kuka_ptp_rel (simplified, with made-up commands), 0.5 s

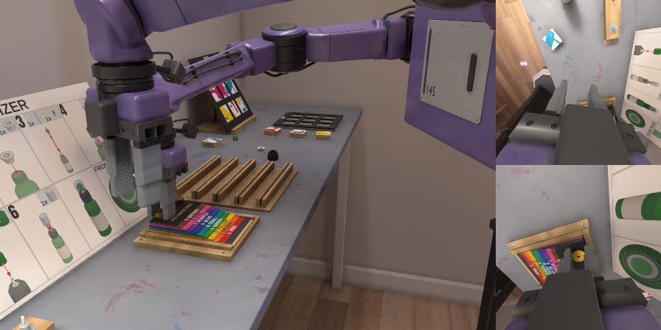R joints 87 10 79 53 -56 -94 12, 622 -69 916, 0 0 -100, 86 -52 0, 23. L joints 119 21 47 63 -23 -93 98, 629 201 1061, 0 0 -100, 69 -72 0, 42. Torso joints 791. Base. Camera 553 752 1273, -11 -94 -32, -99 11 -1

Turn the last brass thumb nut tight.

R: PTP_REL {A1 3.73, A2 -0.99, A3 -7.76, A4 0.05, A5 5.91, A6 4.43, A7 56.60}
R: GRIP(10.6)
L: PTP_REL {A1 -0.05, A2 -0.04, A3 0.02, A4 -0.15, A5 0.07, A6 -0.09, A7 -0.04}
